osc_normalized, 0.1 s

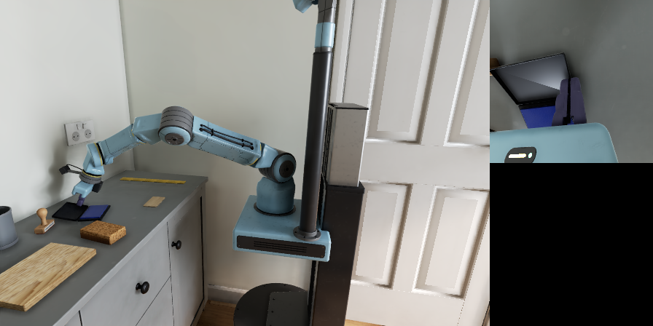R 738 222 826, 40 16 -90, 36 -93 -1, 2. Base. Camera 0 1010 1237, 17 -95 -27, -98 -18 2

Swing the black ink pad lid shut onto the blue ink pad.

[-0.007, -0.004, 0.013, 0.036, -0.097, 0.000, 1.00, 0.000, 0.000, 0.000]
